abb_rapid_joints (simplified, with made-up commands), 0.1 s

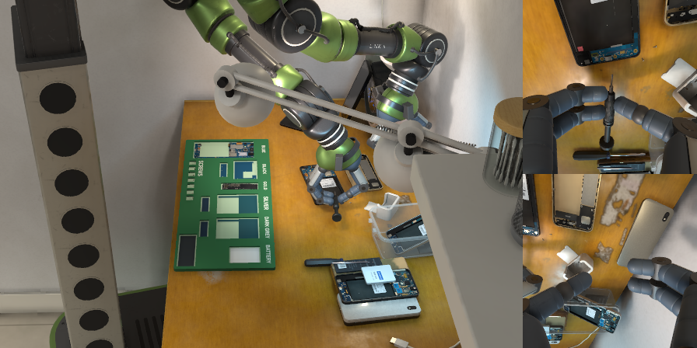R joints -13 27 47 -5 -107 2, 556 -139 107, 14 -7 -99, 97 22 13, 36, tips 0 -27 130, 12 26 130, -12 26 131. L joints -53 17 47 -35 -32 -120, 403 -173 30, -3 -8 -100, 94 -34 0, 6, tips 0 12 130, 12 -11 130, -12 -11 130. Torso joints 792. Base. Camera -116 -1398 1054, 23 78 -58, 96 -28 0
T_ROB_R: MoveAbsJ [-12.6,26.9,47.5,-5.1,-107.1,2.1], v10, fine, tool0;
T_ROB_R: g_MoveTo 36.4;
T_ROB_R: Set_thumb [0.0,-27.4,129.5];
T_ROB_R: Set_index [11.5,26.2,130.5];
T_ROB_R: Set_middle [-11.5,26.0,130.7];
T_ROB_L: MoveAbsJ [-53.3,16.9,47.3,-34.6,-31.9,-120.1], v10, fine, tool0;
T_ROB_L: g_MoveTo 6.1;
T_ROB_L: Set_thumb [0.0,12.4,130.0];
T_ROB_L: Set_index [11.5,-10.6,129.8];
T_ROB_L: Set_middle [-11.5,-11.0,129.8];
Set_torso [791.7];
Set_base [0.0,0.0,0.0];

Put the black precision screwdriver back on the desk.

T_ROB_R: MoveAbsJ [-12.7,26.9,47.2,-4.8,-107.0,2.3], v20, fine, tool0;
T_ROB_R: g_MoveTo 36.6;
T_ROB_R: Set_index [11.5,26.2,130.4];
T_ROB_R: Set_middle [-11.5,26.1,130.7];
T_ROB_L: MoveAbsJ [-53.8,19.2,43.7,-35.8,-31.4,-120.4], v150, fine, tool0;
T_ROB_L: g_MoveTo 0.0;
T_ROB_L: Set_thumb [0.0,7.2,127.6];
T_ROB_L: Set_index [11.5,-7.3,128.4];
T_ROB_L: Set_middle [-11.5,-8.1,128.8];
Set_base [-0.1,0.0,0.0];
